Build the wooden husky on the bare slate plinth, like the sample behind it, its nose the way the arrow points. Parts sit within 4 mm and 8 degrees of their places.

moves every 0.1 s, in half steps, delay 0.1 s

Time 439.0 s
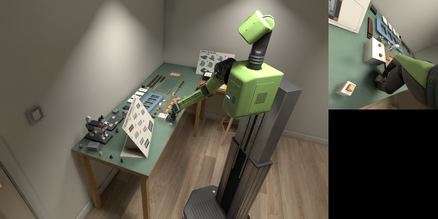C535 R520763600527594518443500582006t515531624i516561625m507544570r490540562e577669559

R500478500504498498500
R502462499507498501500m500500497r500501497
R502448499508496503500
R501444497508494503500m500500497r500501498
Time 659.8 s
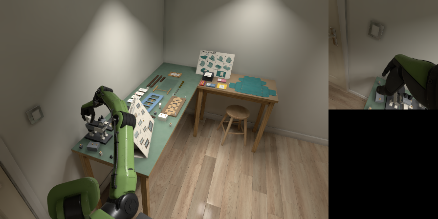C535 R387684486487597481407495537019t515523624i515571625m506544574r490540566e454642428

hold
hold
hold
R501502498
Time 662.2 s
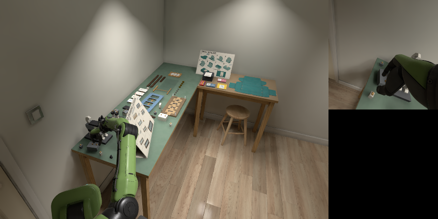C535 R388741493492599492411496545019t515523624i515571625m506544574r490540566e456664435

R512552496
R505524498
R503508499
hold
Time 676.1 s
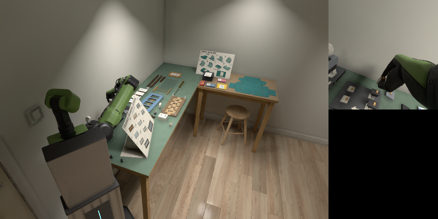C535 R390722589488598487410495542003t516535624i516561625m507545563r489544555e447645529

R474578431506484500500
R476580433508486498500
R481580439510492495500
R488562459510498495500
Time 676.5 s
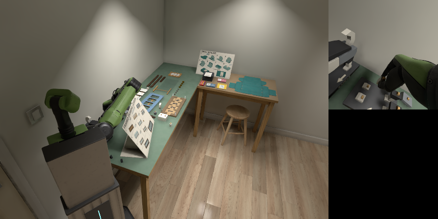C535 R385739575490599491405494532003t516535624i516561625m507545563r489544555e450649530

R495542478508502496500
R498520492506502496500
hold
R500500500
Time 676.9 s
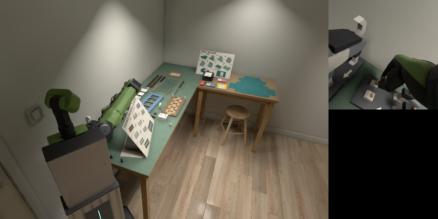C535 R384747571493600496405495532003t516535624i516561625m507545563r489544555e450651531

hold
R500500500
R496504498502502498500
R492510496506502494500
R492510496506502494500
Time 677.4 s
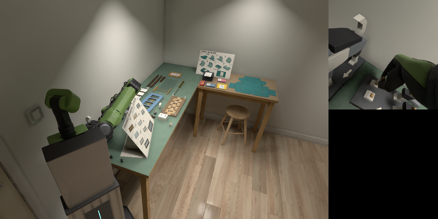C535 R384748571495600498406496533003t516535624i516561625m507545563r489544555e448651531

R496508498502504496500
R500506500
R500504500502502500500
R500504498502502500500
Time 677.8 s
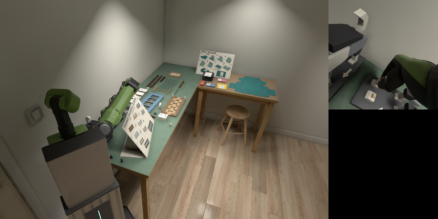C535 R383749571497600499406498535003t516535624i516561625m507545563r489544555e447650532

R498504498500502498500
R498508498500504498500
R498508500502504498500
hold
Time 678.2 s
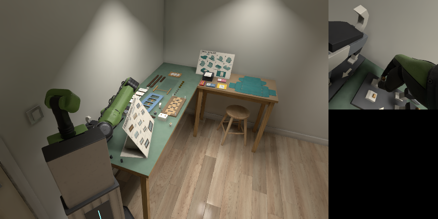C535 R383751570499600500407499537003t516535624i516561625m507545563r489544555e446650532

hold
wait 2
R500502500502502500500
R500504500502504498500
R500506498
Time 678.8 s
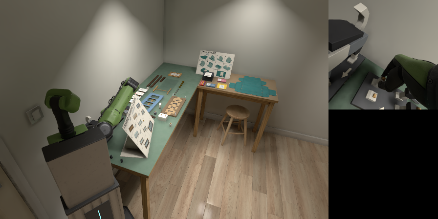C535 R383751571499600501408498538003t516535624i516561625m507545563r489544555e445650532

R498506500502502498500
hold
hold
hold
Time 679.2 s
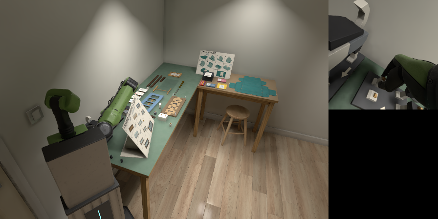C535 R383752571500600502408499539003t516535624i516561625m507545563r489544555e445650532

R500500498
hold
Rt501506498i501495498
Rt501500500i500499500
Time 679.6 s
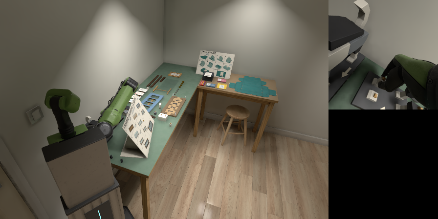C535 R383752571500600502408499539003t516535624i516561625m507545563r489544555e445650532

Rt500498500i500501500
Rt500497500i500502500
Rt500496500i500504500
Rt500493500i500507500m500500502r500499503
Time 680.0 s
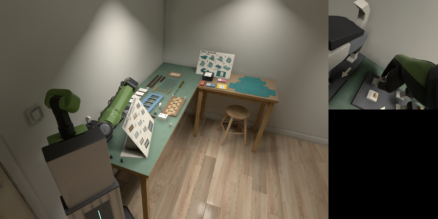C535 R383752571500600502408499539006t516532625i516563625m507545563r489544555e445650532

Ri499505500m500499507r501497506
Rt499496500i499502500m500498507r501497506
Rm500499507r501498506
Rm500500502r500500505
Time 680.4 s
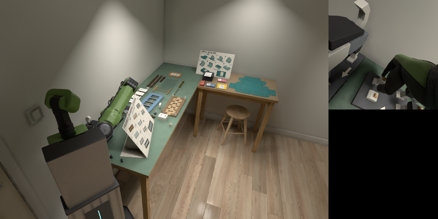C535 R383752571500600502408499539015t515526625i515568625m507543569r490540561e445650532

R500496500m499500502r500500504
R500492502498496502500m499500502
R500486502498494504500
R502480502496490506500m500500502
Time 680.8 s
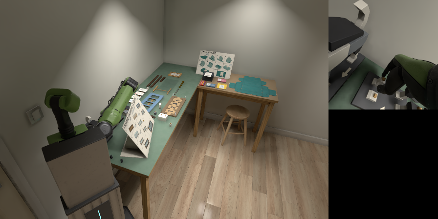C535 R383751571500600502408499538015t515526625i515568625m506543572r490540566e445650532

R502476502496488506500
R502476500496488504500
R500482500496492502500
R500490500
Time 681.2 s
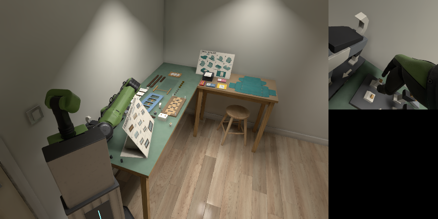C535 R383747571495600499405496531015t515526625i515568625m506543574r490540566e448650531

hold
hold
hold
hold
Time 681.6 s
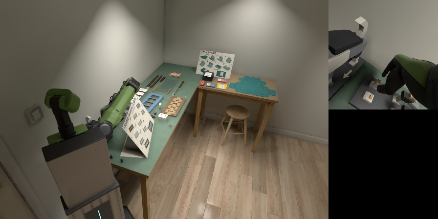C535 R383746571495600498405496530015t515526625i515568625m506543574r490540566e448650531

R496476502494498504500t500497500i500503500
R494446504488494509500
R494420504485490513500t500497500
R496404500483490513500
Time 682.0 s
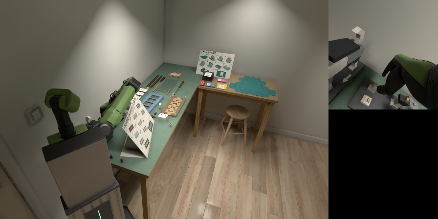C535 R382739571491599492404494527019t515523625i515571625m506543574r490540566e449648530

R500396496483490511500
R504396492482492509500
R507398488482492507500
R511398485484492505500
